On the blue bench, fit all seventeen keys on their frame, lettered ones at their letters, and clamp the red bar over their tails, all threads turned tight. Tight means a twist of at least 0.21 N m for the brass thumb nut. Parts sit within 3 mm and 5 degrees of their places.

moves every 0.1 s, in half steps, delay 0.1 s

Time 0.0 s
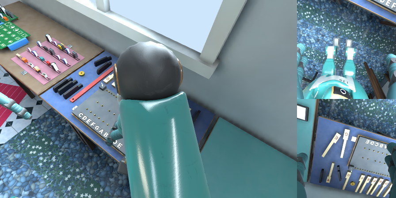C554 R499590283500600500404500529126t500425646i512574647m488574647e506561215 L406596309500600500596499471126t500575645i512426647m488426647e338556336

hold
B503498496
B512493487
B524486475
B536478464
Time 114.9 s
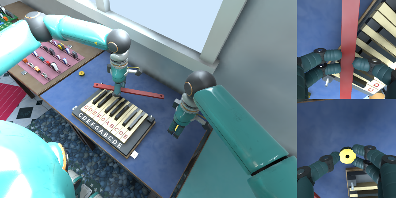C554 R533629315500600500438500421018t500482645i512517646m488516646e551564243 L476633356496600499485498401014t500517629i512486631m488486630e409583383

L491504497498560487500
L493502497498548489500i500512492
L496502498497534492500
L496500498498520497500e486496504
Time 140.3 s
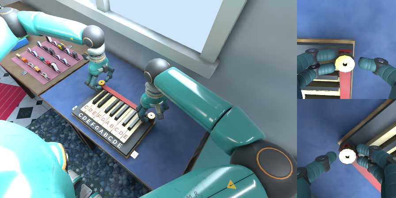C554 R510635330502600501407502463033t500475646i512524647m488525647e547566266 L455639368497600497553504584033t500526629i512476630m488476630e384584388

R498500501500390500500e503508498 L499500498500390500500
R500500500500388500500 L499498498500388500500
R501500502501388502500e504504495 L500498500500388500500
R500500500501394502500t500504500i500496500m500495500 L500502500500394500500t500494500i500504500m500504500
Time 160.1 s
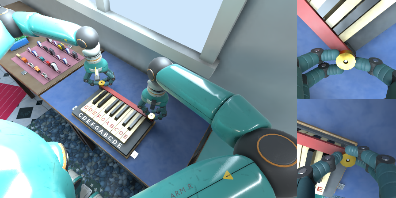C554 R509635332498600501598502479011t500485645i512506643m488521647e544557267 L455640369504600500401504484015t500518629i512482631m488490628e380585389

Lt500485493i500518491m500503499
hold
Rt500517492m500478491 Lt500489495i500514494m500502500
R500500486t500506498i500501500m500492498 L503498491500504500500t500497498i500505498m500501500
R500498486t500499500m500501500 Lt500501500i500500499m500499500
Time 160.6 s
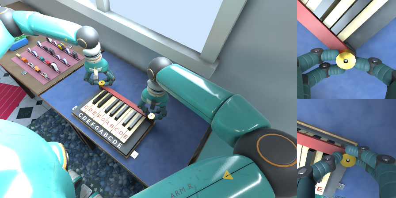C554 R509635332498600501598502479011t500485645i512506644m488521647e544557267 L455640369504600499401504488014t500518629i512482631m488491629e380584389

R500496486t500498500i500502500m500502500 L502500489500488500500t500503500i500499500m500497500
R501494487t500498499i500504500m500503499 L502500489500466500500t500503500i500497500m500496500
R501490487t500498499i500505500m500504500 L505498489499440498500t500504500i500496500m500494500
R501482487t500490500i500518502m500509500 L503498491502420499500t500507500i500493500m500486501
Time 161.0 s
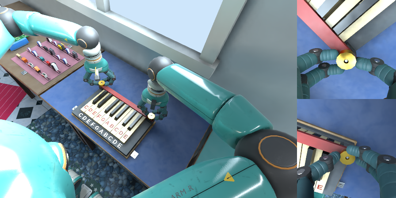C554 R509634331498600501598502479018t500481645i512509644m488523647e544557267 L455640369504600500403504478019t500521629i512480631m488489629e380584389

R507468481t500489500i500521502m500505500 L503500493502412499500t500507500i500496499m500485501
R515452473t500492501i500517502m500502500 L503500498502410499500t500502500m500486501
R522436461499500498500i500506501 L503500501500410500500m500495501e507494500
R527426451 L500498500500414500500t500491501i500504501m500504501
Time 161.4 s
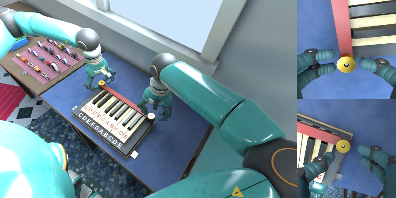C554 R511627327498600500598502479040t500471645i512528646m488529647e545554261 L455640368504600502435504424036t500528629i512475630m488474630e381585389

R528426448501498497500 L500498500502432499500i500504501m500504501
R525434452i500499500 L500500500502452499500t500495500i500505500m500505500
R522456464499500498500e498484458 L500500500500474500500t500503500i500505500m500505500
R513478477 Li500505500m500505500
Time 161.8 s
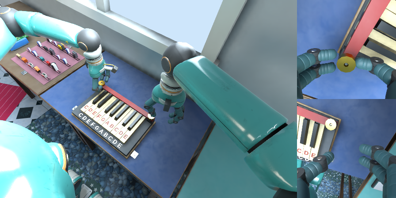C554 R517611316500600501598501479041t500470646i512528647m488528647e546550247 L455640368502600504481505402026t500521630i512479631m488477631e382584389

R505492489 L501502502i500505500m500505500
R502498496497500499500 Li500505500m500505500
Li500505500m500505500
Li500502500m500505500
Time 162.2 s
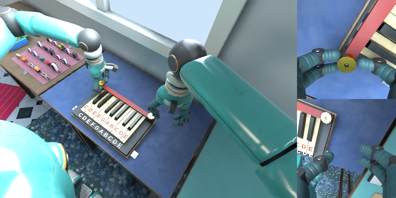C554 R519608313500600500598500479041t500470646i512528647m488528647e546548244 L456640368502600504484504401024t500524630i512484631m488482631e382584389

Lt500496499i500502499m500501499
L499500498500504500500t500492497i500504497m500504497
L499500498500518500500t500487494i500509495m500508495
L499500498500532500500t500485492i500511493m500511493
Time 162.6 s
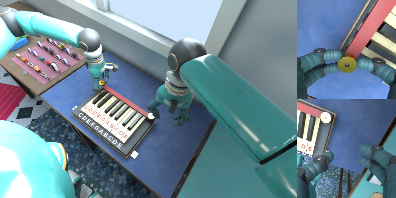C554 R519608313500600499598500479041t500470646i512528647m488528647e546548244 L456640368502600504483504402020t500522630i512486631m488484631e382584389

L500498500500538500500t500487493m500511494
L500498500500536500500t500486493i500512494m500513494
L500498500500522500500m500512495
hold
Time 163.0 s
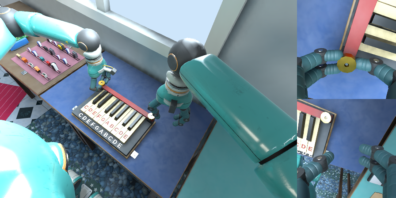C554 R519608313500600499598500479041t500470646i512528647m488528647e546548244 L455640368503600503459504409016t500519628i512487630m488486629e382584389

L502498499
hold
L502498499500506500500
L502498499500520500500
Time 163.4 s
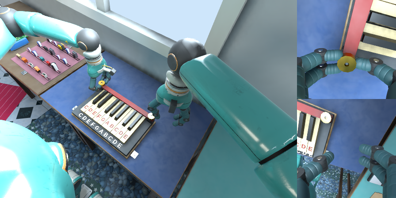C554 R519608313500600499598500479041t500470646i512528647m488528647e546548244 L455640368503600503456504410016t500519629i512487630m488486630e382584389

L502500499500534500500
L502500499500542500500
L503498498500538500500
L503498498500524500500
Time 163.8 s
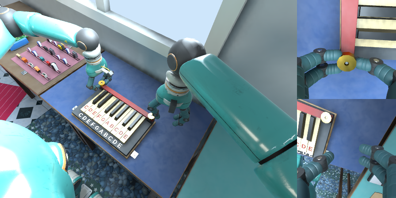C554 R519608313500600499598500479041t500470646i512528647m488528647e546548244 L455640368504600503437504422016t500520629i512486631m488487630e381584389

L503500498500512500500
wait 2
L505498497t500490495i500511495m500506497
L505496497t500497499i500504499m500502499
L505494497t500501500i500499500m500499500
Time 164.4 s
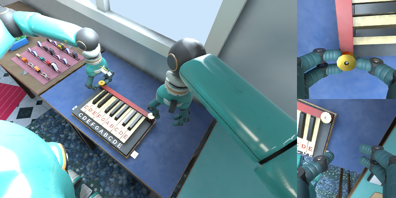C554 R519608313500600499598500479041t500470646i512528647m488528647e546548244 L455640368504600502432504426017t500520629i512485631m488487630e381584389

L502492496t500502500i500498500m500498500
L498484497t500503499i500497499m500496499
L492472498500502500500t500504500i500496499m500495499
R500500500 L476450504t500509501i500489499m500487498
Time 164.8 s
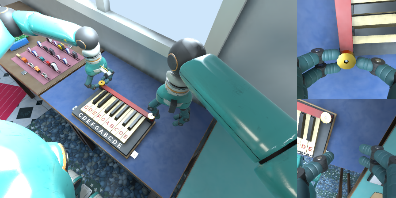C554 R519608313500600499598500479041t500470646i512528647m488528647e546548244 L455639368504600502432504427023t500523630i512482632m488484632e380584389

L460436508499500503500t500506501
L450420512498500504500i500493500m500492500
L446410512498500504500i500498500e456448491
L449416510498500504500t500499499e456452491
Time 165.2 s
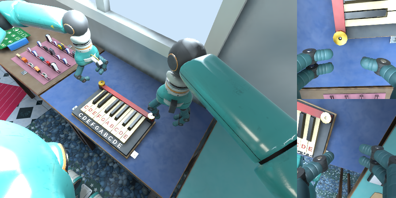C554 R519608313500600499598500479041t500470646i512528647m488528647e546548244 L447625370503600502431503427040t500530630i512472631m488472630e373577388

L453428510498500504500t500499499e463462488
L467454508
L479476505
L489490502
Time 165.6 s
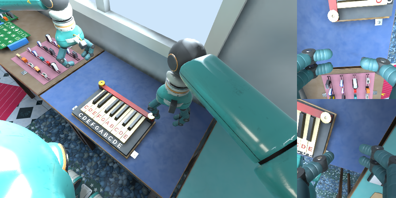C554 R519608313500600499598500479041t500470646i512528647m488528647e546548244 L437610372501600500431501428040t500529629i512472631m488472630e365568386

hold
hold
hold
hold
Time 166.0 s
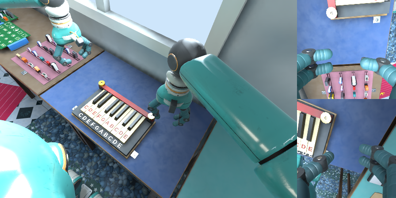C554 R519608313500600499598500479041t500470646i512528647m488528647e546548244 L436608372501600500431501428040t500529629i512472631m488472630e363568386

hold
hold
hold
hold
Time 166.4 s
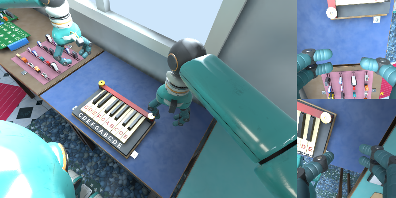C554 R519608313500600499598500479041t500470646i512528647m488528647e546548244 L436608372501600500431501428040t500529629i512472631m488472630e363568386

hold
hold
hold
hold
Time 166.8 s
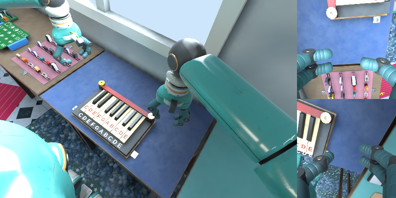C554 R519608313500600499598500479041t500470646i512528647m488528647e546548244 L436608372501600500431501428040t500529629i512472631m488472630e363568386

done
